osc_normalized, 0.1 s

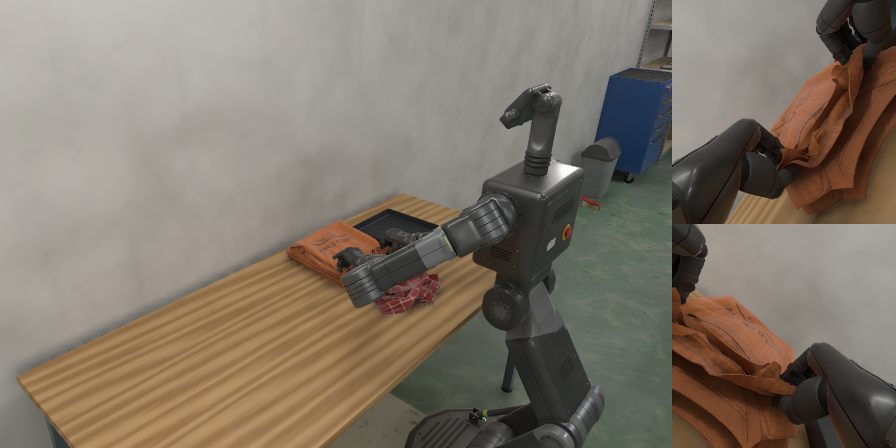R 524 -78 60, 57 -1 -82, 82 5 57, 1, tips 14 34 124, 22 50 125, 3 50 127, -13 48 122, -28 49 109. L 531 118 62, 57 -1 -82, -74 43 -52, 0, tips 22 -37 124, 21 -55 127, 5 -48 126, -12 -47 122, -28 -87 110. Base. Camera -495 1320 992, 60 -67 -43, -74 -67 2

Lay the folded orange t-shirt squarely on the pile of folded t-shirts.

[0.001, 0.000, 0.024, 0.000, 0.000, 0.000, 1.00, -0.013, -0.063, 0.044, 0.007, 0.061, 0.037, -0.008, 0.054, 0.023, -0.001, 0.037, 0.009, -0.007, 0.033, 0.006, 0.007, 0.006, 0.017, 0.000, 0.000, 0.000, 1.00, -0.013, 0.062, 0.044, 0.009, -0.062, 0.035, -0.003, -0.053, 0.017, -0.006, -0.040, 0.008, 0.000, 0.023, 0.005, 0.000, 0.000, 0.000]
